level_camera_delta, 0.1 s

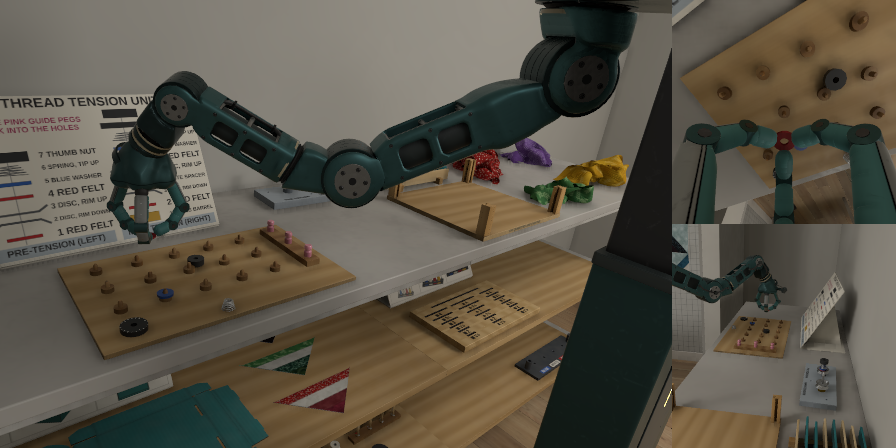R -277 344 724, -1 100 0, 95 1 -30, 18, tips 0 -17 136, 15 9 136, -15 9 137. Base. Camera 431, 3 37 93, 100 -9 0

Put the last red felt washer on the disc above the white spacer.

R513466527500506499485t500501499i495497497m504498498 B500500500
